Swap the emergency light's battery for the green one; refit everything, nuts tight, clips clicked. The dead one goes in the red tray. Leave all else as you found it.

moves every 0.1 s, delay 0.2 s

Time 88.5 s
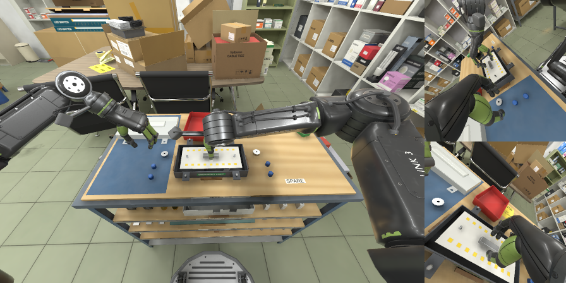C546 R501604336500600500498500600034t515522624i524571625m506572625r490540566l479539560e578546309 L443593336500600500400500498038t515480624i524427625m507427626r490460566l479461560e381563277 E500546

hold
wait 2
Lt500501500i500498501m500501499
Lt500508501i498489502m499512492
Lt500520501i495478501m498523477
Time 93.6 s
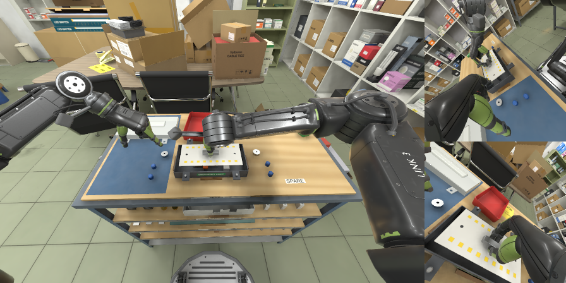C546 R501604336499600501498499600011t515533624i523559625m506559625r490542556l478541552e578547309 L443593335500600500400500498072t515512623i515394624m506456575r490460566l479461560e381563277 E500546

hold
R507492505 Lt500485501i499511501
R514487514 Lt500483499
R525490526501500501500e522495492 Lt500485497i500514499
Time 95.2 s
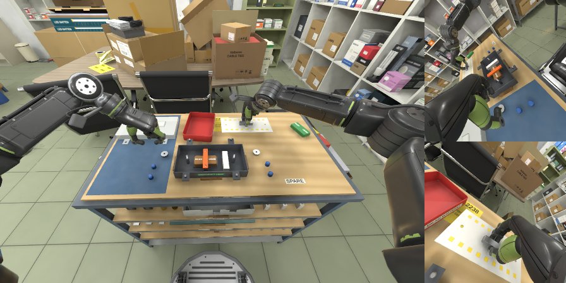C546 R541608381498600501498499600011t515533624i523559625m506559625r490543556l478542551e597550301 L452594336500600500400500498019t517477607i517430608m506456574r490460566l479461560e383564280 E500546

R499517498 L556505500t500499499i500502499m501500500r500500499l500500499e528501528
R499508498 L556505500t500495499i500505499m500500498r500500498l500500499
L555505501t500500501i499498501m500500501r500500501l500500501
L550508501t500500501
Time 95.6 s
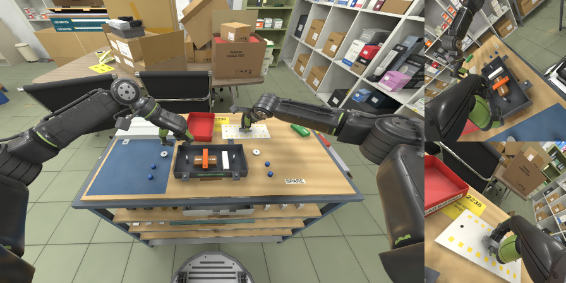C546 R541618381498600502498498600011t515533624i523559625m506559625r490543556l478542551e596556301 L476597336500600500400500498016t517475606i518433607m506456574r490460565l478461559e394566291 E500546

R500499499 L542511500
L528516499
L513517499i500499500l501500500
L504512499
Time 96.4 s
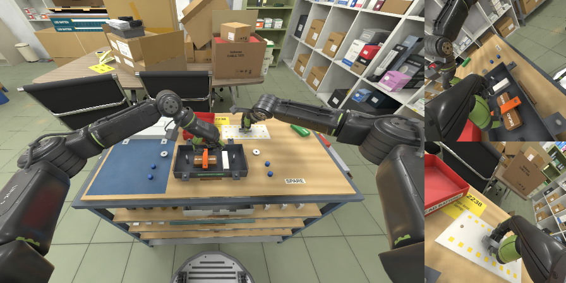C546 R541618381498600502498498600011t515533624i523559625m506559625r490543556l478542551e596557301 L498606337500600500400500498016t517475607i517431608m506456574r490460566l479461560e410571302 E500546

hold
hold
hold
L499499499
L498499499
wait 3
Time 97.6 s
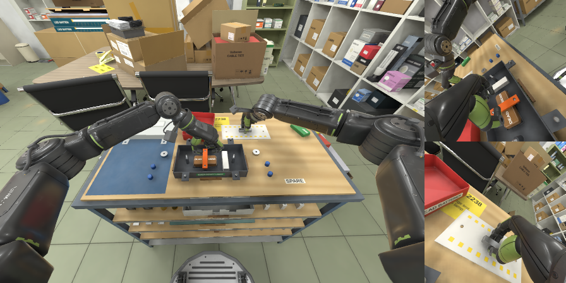C546 R541618381498600502498498600012t515532624i524559625m506559625r490543556l478542551e596557301 L496608337500600500400500498016t517475607i517431608m506456574r490460566l479461560e409572301 E500546

R500500499t500495500i500508500m500508500r500499502l500499501 L497513498
R500498499t500498500i500504500m500504500l500500503 L499511499t501495500i501505500e500502499
R500490499t500485500i500513500m500513500r500498506l501498505 L500506500
R500481499t500480500i500518500m500518500r500499504l500499503 Li500505500
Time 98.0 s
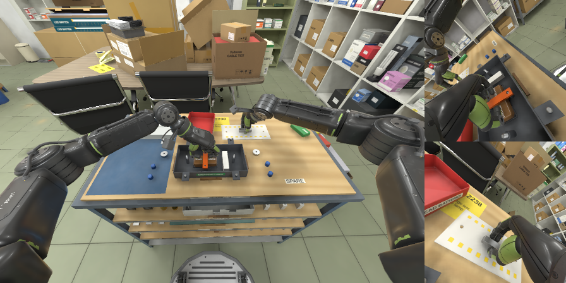C546 R541618381498600502498498600021t515528624i523565625m506565625r490543557l478542551e596557301 L494614337500600500400500498016t517475607i517431608m506456574r490460566l479461560e407575299 E500546

R500478499t500484500l501498504 Li500505500
R500479498t500493500r500500502e500488500 Lt500499500i501505500e500500500
R499486499l501499503 Lt500499500i500501500
Rr500500502 Lt500497499
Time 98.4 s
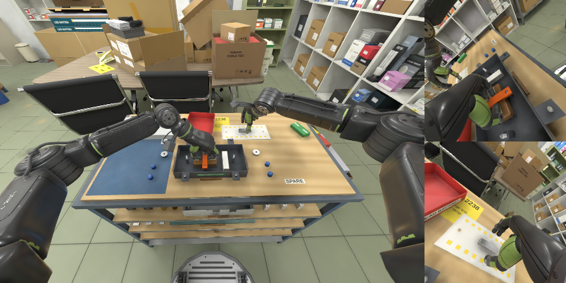C546 R541611381498600502498498600057t515510624i523582625m506582625r490541561l478540556e597554301 L494616337500600500400500498008t518470607i518437608m506456574r490460566l479461560e407575299 E500546

Rr500500502l500500502 Lt500496500
Rr500500502 Li500500499
R500499498r500500502 Lt500501500i501503499
Lt500499498i501505498m500500498r500500498l500500498
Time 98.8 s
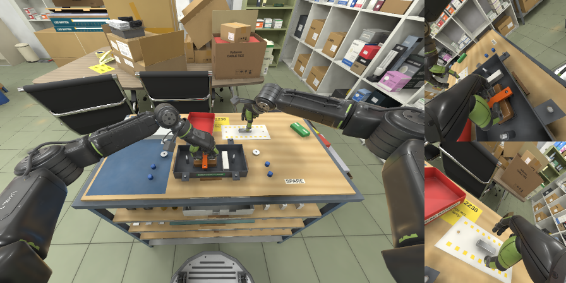C546 R541609381498600502498498600058t515510624i523583625m506583625r490541564l478539559e597552301 L494616337500600500400500498006t518467607i518437608m506456574r490460566l479461560e407575299 E500546

Rr500499501 Lt500497498i501506498m500500497r500500497
Rr500499501 Lm500500497l501500497
Lm500500497r500500497
Lm500500497r500500497l501500497
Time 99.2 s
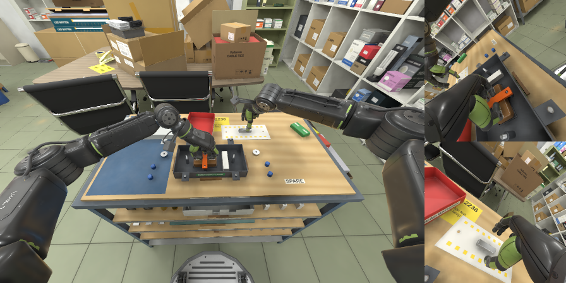C546 R541609381498600502498498600058t515510624i523583625m506583625r490541566l478539560e597552301 L494616337500600500400500498005t518467606i518438608m506456572r490460564l479461558e407575299 E500546

Lm500500497r500500497
Li501505498m500500497r500500497l500500498
Lm500500497r500500497l500500498
hold
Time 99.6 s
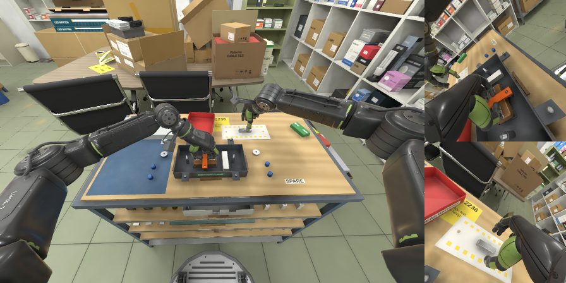C546 R541609381498600502498498600058t515510624i523583625m506583625r490540566l478539560e597552301 L494616337500600500400500498005t518467606i518438608m506456568r490460561l479461555e407575299 E500546

Lm500500497r500499498l500499498
hold
hold
Lm500499498r499499499l500499499
R499499499
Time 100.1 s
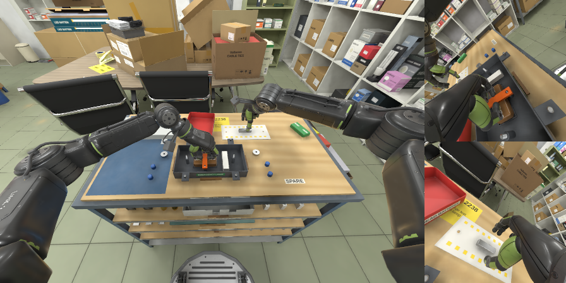C546 R541609381498600502498498600058t515510624i523583625m506583625r490540566l478539560e597552301 L494616337500600500400500498005t518467606i518438608m506456564r491459558l479460552e407575299 E500546

R498498499
Lr500499499l500499499
hold
R499499499
hold
L499497498
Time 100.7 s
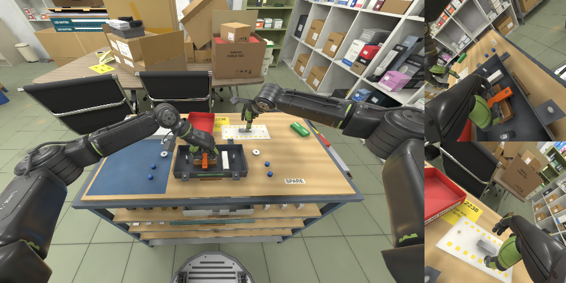C546 R541609381498600502498498600058t515510624i523583625m506583625r490540566l478539560e596552301 L494616337500600500400500498005t518467606i518438608m506455563r490458556l478458551e407575299 E500546

L499494498
L499489499
L499485499t501497498r500499500
L498480499t501496498
L496474499
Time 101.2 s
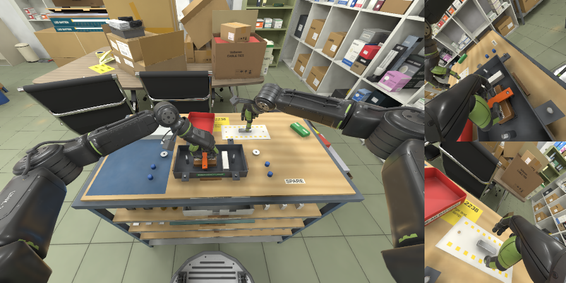C546 R540609381498600502498498600058t515510624i523583625m506583625r490540566l478539560e596552301 L494614337500600500400500498006t518467606i518438608m506455563r490458556l478458551e407574299 E500546

L485476499i500504498
L468483498
R500493499 L454491498
R499482498 L448496497
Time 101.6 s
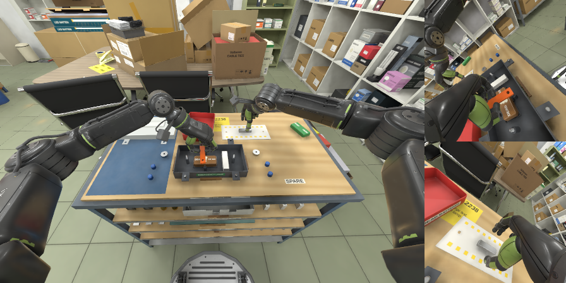C546 R540609381498600502498498600058t515510624i523583625m506583625r490540566l478539560e596552301 L491604337500600500400500498006t518468606i518439608m506455563r490457556l478458550e405570299 E500546

R494476492 L447497497e470495475
R486479483 L446497498
R478486473500500499500 L447496498
R471493465 L447497498
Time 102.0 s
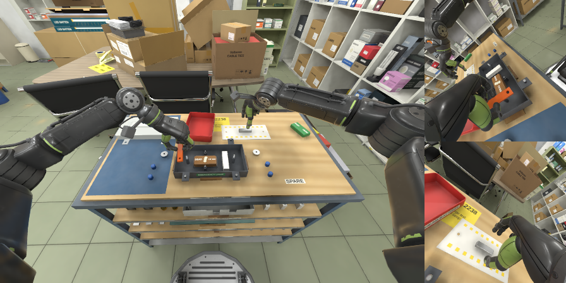C546 R540603380498600502498498600058t515510624i523583625m506583625r490540566l478539560e597549300 L470602336500600500400500498006t518468606i518439608m506455563r490457556l478458550e392569289 E500546

R466497461e492493504 L452497498500500501500
R465498460499500500500e488493506 L463497498
R466498459e486495507 L478498499
R467499459e483495508 L491499499
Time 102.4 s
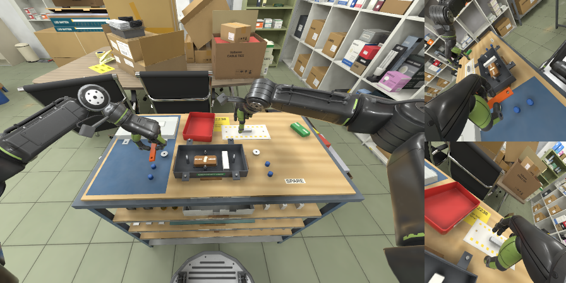C546 R528600366499600502498498600058t515510624i523583625m506583625r490540566l478539560e596546301 L448601336500600500400500498006t518468606i518439608m506455563r490457556l478458550e382567278 E500546

R467498460499500499500
R467498459
R469501463
R475508469
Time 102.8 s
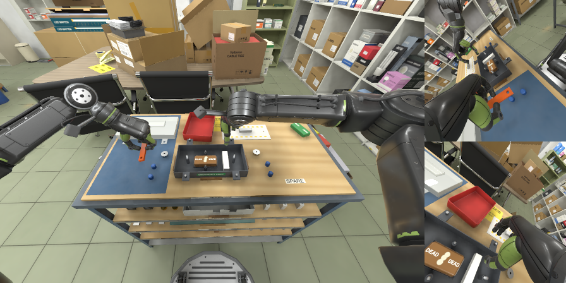C546 R513599349499600501499499600058t515510624i523583625m506583625r490540566l478539560e589544305 L442601336500600500400500498006t518468606i518439608m506455563r490457556l478458550e380566276 E500546

R483514479
R494518491
R500516498
R501509500
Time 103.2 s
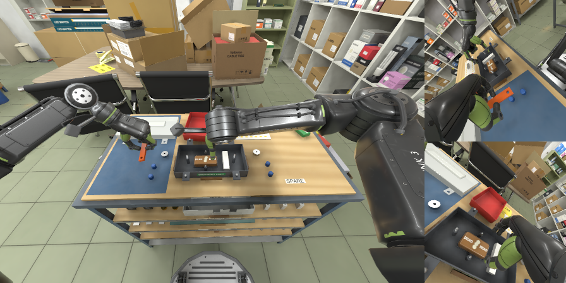C546 R502603337500600501499499600058t515510624i523583625m506583625r490540566l478539560e579545309 L442601336500600500400500498006t518468606i518439608m506455563r490457556l478458550e381566276 E500546

R501503499
hold
hold
hold
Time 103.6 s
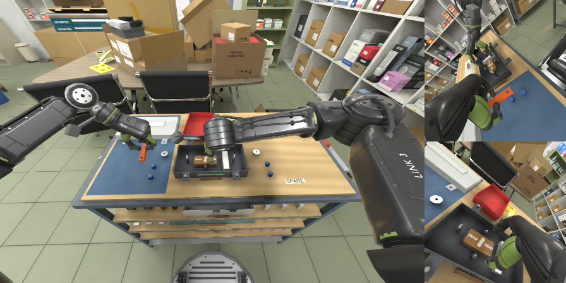C546 R501607336500600501499499600058t515510624i523583625m506583625r490540566l478539560e578548309 L442601336500600500400500498006t518468606i518439608m506455563r490457556l478458550e381566276 E500546

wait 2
L502499499
R502499500
L502499500
R502499499
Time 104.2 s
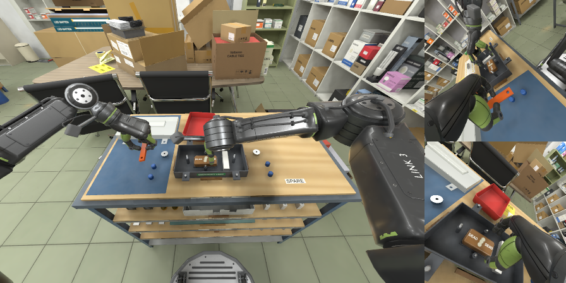C546 R501607336500600501498499600058t515510624i523583625m506583625r490540566l478539560e579548309 L442601336500600500400500498006t518468606i518439608m506455563r490457556l478458550e381566276 E500546

hold
hold
R501508499e500502500
R501517498499499500500e498507501 Le500497501
R501520498e499511501
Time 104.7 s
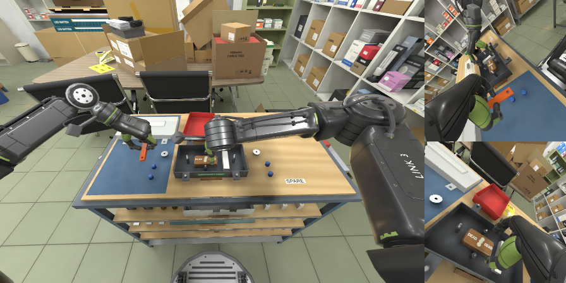C546 R502607336500600501498499600058t515510624i523583625m506583625r490540566l478539560e579548309 L442601336500600500400500498006t518468606i518439608m506455563r490457556l478458550e381566276 E500546

R501517499e498510501 L501497499
R501513498
hold
R501499499
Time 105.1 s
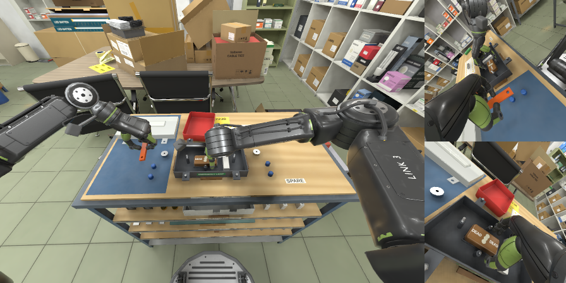C546 R502615336500600500497500600058t515510624i523583625m506583625r490540566l478539560e579552309 L442601336500600500400500498006t518468606i518439608m506455563r490457556l478458550e381565276 E500546

Rt500506500i500495500m500495500
hold
Ri500495500m500495500
Rt500504500i500495500m500495500
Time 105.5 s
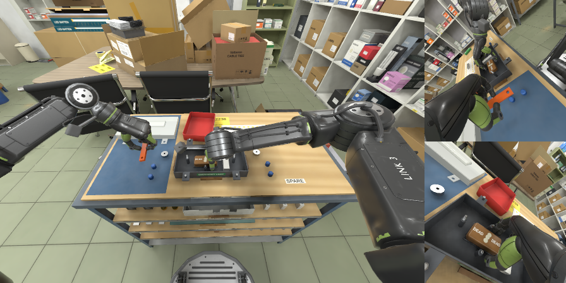C546 R502616336500600500498500600053t515513624i523581625m506581625r490540566l478539560e578553309 L442601336500600500400500498006t518468606i518439608m506455563r490457556l478458550e381565276 E500546

Rt500504500i500495500m500495500
Ri500495500m500496500
Rt500503500i500495500m500496500
Rt500507499i500497499m500497499
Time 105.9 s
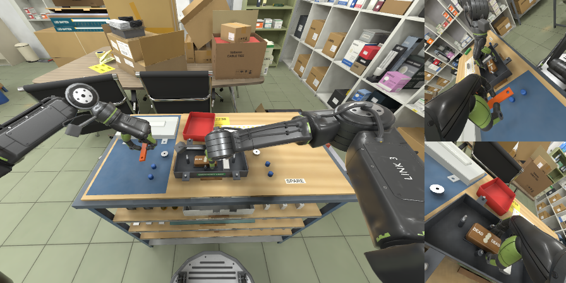C546 R502616336500600500498500600042t515518624i524575625m506575625r490540566l478539560e579553309 L442601336500600500400500498006t518468606i518439608m506455563r490457556l478458550e381565276 E500546

Rt502523495i499489498m500490497r500500497l501500498
Rt504537488i498482495m500483494
Rt504540485i498480494m500481493r500500497l501500497
Rt504540485i498478494m499479493r500500497
Rt504540485r500500497l501500498
Rr500500497l500500498
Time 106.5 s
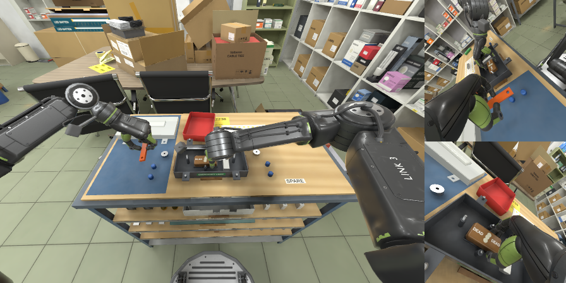C546 R502617336500600500498500600037t515521624i524573625m507574625r490540563l479539557e578553309 L442601336500600500400500498006t518468606i518439608m506455563r490457556l478458550e381565276 E500546

Rr500500497l500500498
R501498499
R501494499r500501497l500501498
R501487499
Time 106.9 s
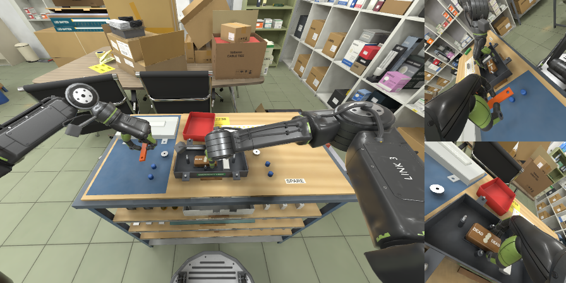C546 R502616336500600500498500600037t515520624i524573625m506573625r490540560l479539554e579553309 L442601336500600500400500498006t518468606i518439608m506455563r490457556l478458550e381565276 E500546

R501478499
R501472499r499501499l500501498
R500468502
R500468506e500481498
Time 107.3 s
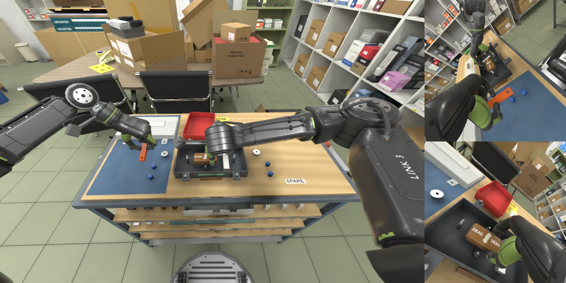C546 R502610336500600500498500600037t515520624i524573625m506573625r490541557l479540553e579550309 L442601336500600500400500498006t518468606i518439608m506455563r490457556l478458550e381565276 E500546

R497476520500501500500r500502499l500501499e495486500
R494485534500503500500e487495503
R492493544500504500500e482502505
R492498548500504500500e479503505
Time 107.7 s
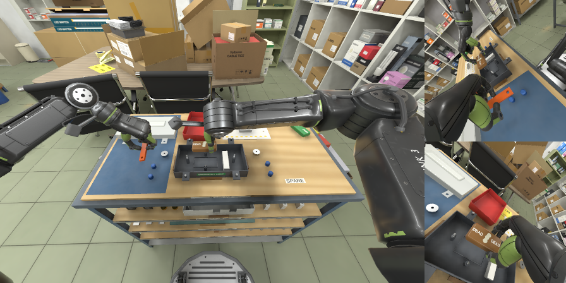C546 R501599342500600500499500600037t515520624i524573625m506573625r490542556l478542551e578543309 L442600336500600500400500498006t518468606i518439608m506455563r490457556l478458550e381565276 E500546

R492500548500503501500e477504505
R492499549501504501500e473506505
R492499549501504501500e470508504
R492500548501504500500e463506503
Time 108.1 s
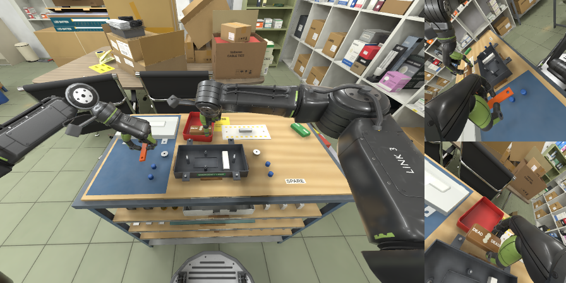C546 R497599363500600499504501600037t515520624i524573625m506573625r490543556l478542550e570544310 L442601336500600500400500498006t518468606i518439608m506455563r490457556l478458550e381565276 E500546

R492500546501504500500
R492501543501503500500
R495507529501502501500
R499513513
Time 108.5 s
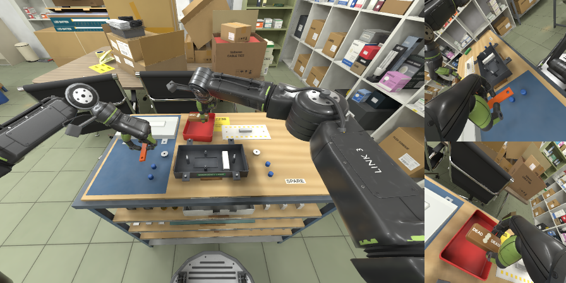C546 R493599384500600498510502599037t515520624i524573625m506573625r490543556l478542550e555547312 L442601336500600500400500498006t518468606i518439608m506455563r490457556l478458550e381565276 E500546

R501511504
R502505501
hold
R501499499 Lt500495497
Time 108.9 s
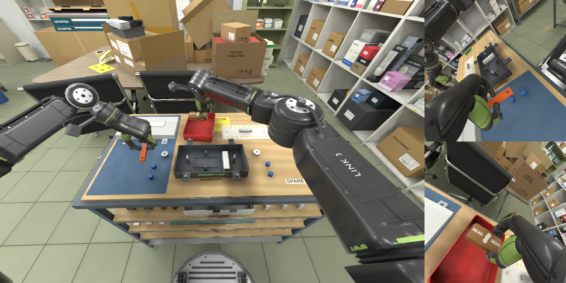C546 R492604390500600499511501599037t515520624i524573625m506573625r490543556l478542550e546551311 L443601336500600500400500498006t518468606i518439608m506455563r490457556l478458550e381565276 E500546

hold
hold
R502497491501501500500
R503497484
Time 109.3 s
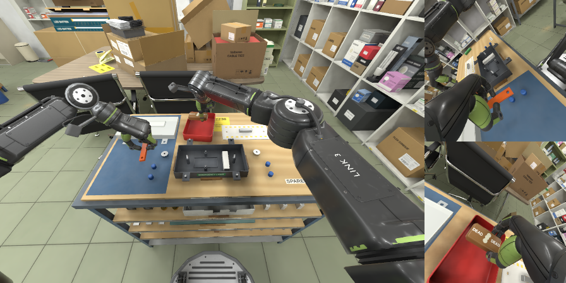C546 R492604390500600499511501599037t515520624i524573625m506573625r490543556l478542550e545552311 L443601336500600500400500498006t518468606i518438608m506455563r490457556l478458550e381565276 E500546

R503497487e511502501
R502498493e504505500
Re499505500
hold
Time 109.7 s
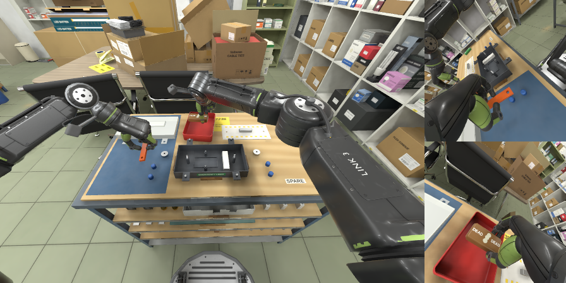C546 R493604386500600500512500599037t515520624i524573625m506573625r490543556l478542550e550551312 L442600336500600500400500498006t518467606i518438608m506455563r490457556l478458550e381565276 E500546

hold
hold
R502498498
hold
R502504499
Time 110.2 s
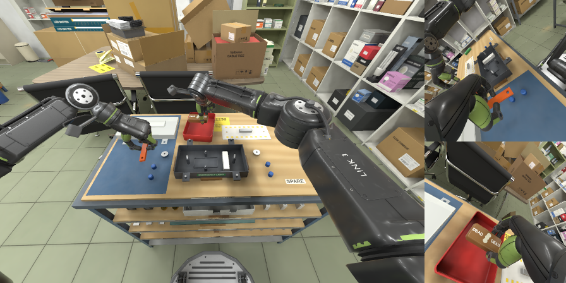C546 R493604386500600500512500599037t515520624i524573625m506573625r490543556l478542550e550553312 L443601336500600500400500498006t518467606i518438608m506455563r490457556l478458550e381565276 E500546

R501514500500499500500
R501521500
R502521500500499501500
R502518499
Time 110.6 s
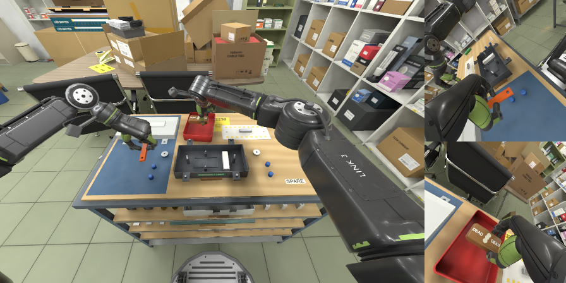C546 R493607386500600500512500599037t515520624i524573625m506573625r490543556l478542550e550554312 L443601336500600500400500498006t518467606i518438608m506455563r490457556l478458550e381565276 E500546

R502514499
R501509498t502522495i499489498m500490497
Rt501500500i500499500m500499500
Rt500498500i500502500m500502500
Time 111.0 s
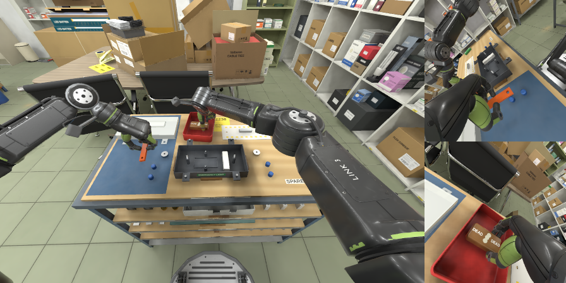C546 R493616386500600500511500599037t515520624i524573625m506573625r490543556l478542550e550559311 L443601336500600500400500498006t518467606i518438608m506455563r490457556l478458550e381565276 E500546

R501501499t500496500i500504500m500504500
Rt500490500i500510500m500510500r500499502l500499501
Ri500510500m500509500r500500504l501498505
Rt500496500i500504500m500504500r500499504l500499504
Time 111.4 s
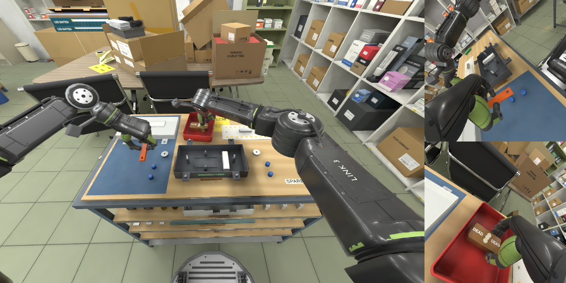C546 R493617386499600500511500599043t515517624i524575625m506575625r490543556l478542550e550560312 L442601336500600500400500498006t518467606i518438608m506455563r490457556l478458550e381565276 E500546

Ri500499500r500498506l501498506
R501492499t500502500r500498505
R501481499r500500503l501499504
R502472499t500501500r500500502
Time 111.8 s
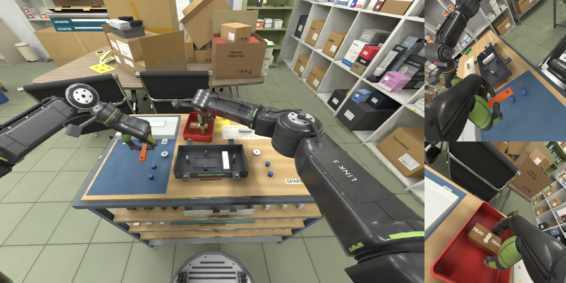C546 R493617386499600500511500599057t515510624i524583625m506583625r490542561l478540555e550560312 L443601336500600500400500498006t518467606i518438608m506455563r490457556l478458550e381565276 E500546

R506468498r500500502e504481502
R517474497500503500500t500499500i500501500m500501500
R533483496500509500500
R546491495500513500500
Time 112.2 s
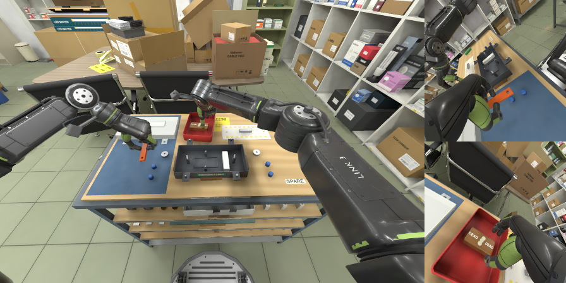C546 R494607386499600500511500599056t515511624i524582625m506582625r490541565l479539559e552555312 L443601336500600500400500498006t518467606i518438608m506455563r490457556l478458550e381565276 E500546

R553496495500514500500i500501500
R555498495499514500500
R555499495499514500500e534496494
R555499494500515500500
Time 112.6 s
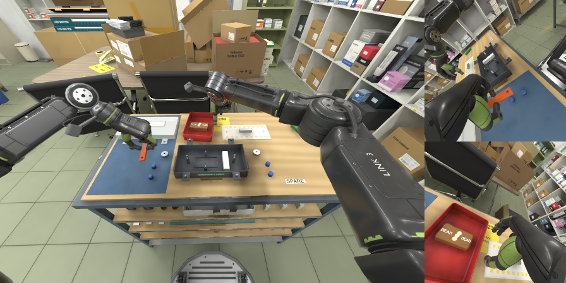C546 R511602385499600501527500596057t515510624i524583625m506583625r490541566l479539559e566552311 L443601336500600500400500498006t518467606i518438608m506455563r490457556l478458550e381565276 E500546

R555499494500515500500
R555499495499514499500
R556500495499514499500e527498490
R555500495500514500500
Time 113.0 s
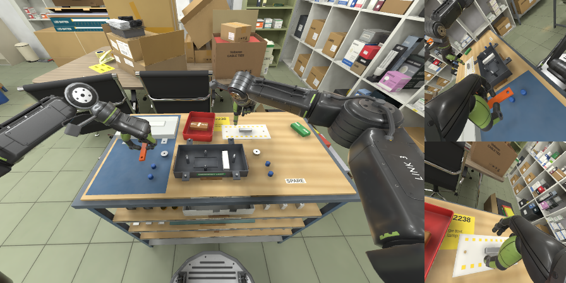C546 R535602382499600500547500588057t515510624i524583625m506583625r490541566l479539559e581550308 L442600336500600500400500498006t518467606i518438608m506455563r490457556l478458550e381565276 E500546

R555499494500515500500
R556499494500515500500
R555499494500515500500
R554499495500514500500e519497488
